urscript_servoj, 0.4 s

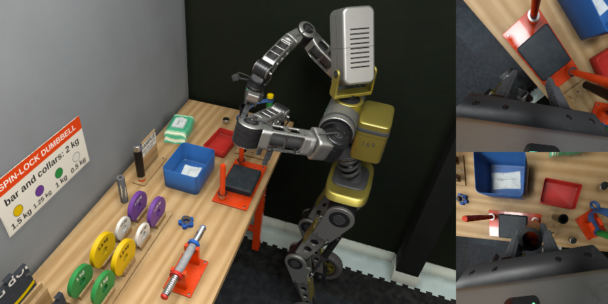R joints 125 11 -108 98 -72 69 62, 430 31 281, 28 10 -96, 33 -94 0, 34. L joints 108 35 -108 137 -94 86 142, 307 133 165, 20 17 -97, 65 -76 0, 58. Torso joints 453. Base. Camera -42 1367 1183, 29 -73 -62, -92 -39 2
servoj([2.1798, 0.1984, -1.8786, 1.7067, -1.2571, 1.2029, 1.0866]) # right
rq_move(177) # right
servoj([1.8934, 0.6073, -1.8815, 2.3992, -1.6474, 1.4969, 2.4698]) # left
rq_move(121) # left
set_torso([0.453])
set_base([0.000, 0.000, 0.0000])

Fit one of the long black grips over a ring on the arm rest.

servoj([2.1831, 0.1964, -1.8728, 1.6978, -1.2465, 1.2138, 1.0787]) # right
rq_move(120) # right
servoj([1.8920, 0.6082, -1.8832, 2.3977, -1.6502, 1.4959, 2.4677]) # left
set_base([0.000, 0.000, 0.0003])
